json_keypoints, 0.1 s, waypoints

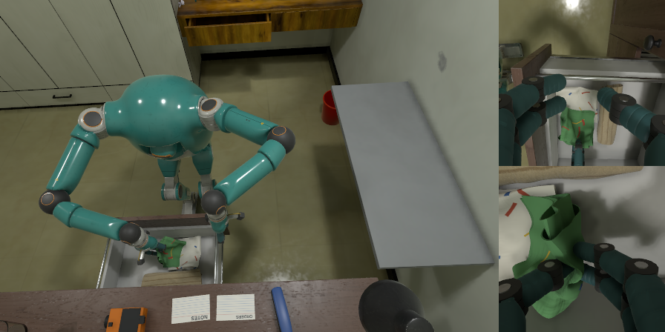R 513 -57 668, -1 7 -100, -2 -100 -7, 0, tips 0 -13 144, 12 0 145, -12 1 145. L 516 248 876, 1 -1 -100, 100 -3 1, 28, tips 0 23 145, 12 -22 146, -12 -22 147. Base. Camera 858 371 1840, -53 -1 -85, 5 100 -5
{"right": {"points": [514.4, -65.1, 788.0, 513.5, -46.7, 669.0, 513.2, -66.7, 667.6], "thumb": [0.0, -13.4, 144.1], "index": [11.5, 0.4, 145.0], "middle": [-11.5, 0.8, 145.4]}, "left": {"points": [515.6, 250.2, 995.7, 540.2, 247.7, 875.8, 492.5, 249.1, 875.5], "thumb": [0.0, 22.8, 145.3], "index": [11.5, -22.1, 146.5], "middle": [-11.5, -21.8, 146.5]}, "base": [0.0, 0.0, 0.000]}

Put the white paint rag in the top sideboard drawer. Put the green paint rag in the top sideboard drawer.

{"right": {"points": [513.8, -70.0, 783.3, 513.4, -53.9, 664.0, 513.1, -73.9, 663.0], "thumb": [0.0, 3.6, 134.9], "index": [11.5, -12.4, 137.7], "middle": [-11.5, -13.0, 137.9]}, "left": {"points": [515.6, 249.5, 995.7, 540.7, 246.8, 875.9, 491.9, 248.8, 875.6], "thumb": [0.0, 22.7, 145.3], "index": [11.5, -22.9, 146.5], "middle": [-11.5, -21.7, 146.6]}, "base": [0.2, 0.1, 0.000]}
